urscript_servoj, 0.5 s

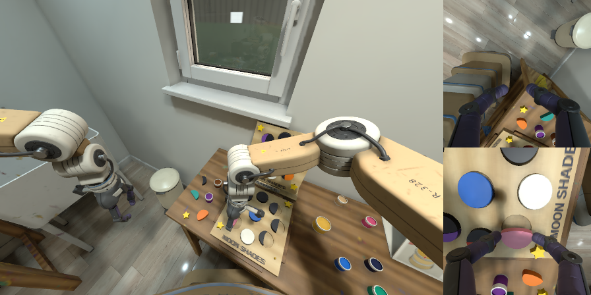R joints 86 -4 -111 88 -69 -4 32, 320 -45 44, -1 0 -100, -88 48 1, 45, tips 0 -32 146, 0 30 146. L joints 110 47 -119 127 -71 2 -5, 308 301 146, 0 0 -100, 99 13 0, 27, tips 0 22 146, 0 -21 147. Torso joints 566. Base. Camera 101 3 620, 72 1 -69, 1 -100 0
servoj([1.4927, -0.0750, -1.9419, 1.5384, -1.2033, -0.0725, 0.5502]) # right
rq_move(165) # right
set_thumb([0.000, -0.032, 0.146]) # right
set_index([0.000, 0.030, 0.146]) # right
servoj([1.9187, 0.8149, -2.0757, 2.2201, -1.2311, 0.0321, -0.0905]) # left
rq_move(201) # left
set_thumb([0.000, 0.022, 0.146]) # left
set_index([0.000, -0.021, 0.147]) # left
set_torso([0.566])
set_base([0.000, 0.000, 0.0000])

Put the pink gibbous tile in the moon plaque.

servoj([1.4617, -0.0865, -1.9620, 1.5001, -1.1825, -0.0888, 0.5353]) # right
rq_move(193) # right
set_thumb([0.000, -0.030, 0.146]) # right
set_index([0.000, 0.027, 0.146]) # right
set_index([0.000, -0.022, 0.148]) # left
set_base([0.000, 0.000, 0.0002])
